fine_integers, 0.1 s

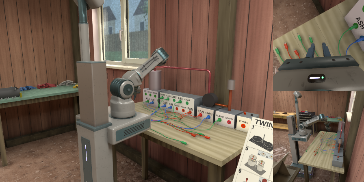R 524 373 97, 25 42 -87, 86 -51 0, 26. Base. Camera -765 -890 522, 71 67 -19, 68 -73 -2
52386,37294,9728,-24522,-13959,-6379,2606,0,0,0

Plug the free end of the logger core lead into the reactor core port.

51032,39811,7871,-23214,-15520,-6063,2607,-6,0,1
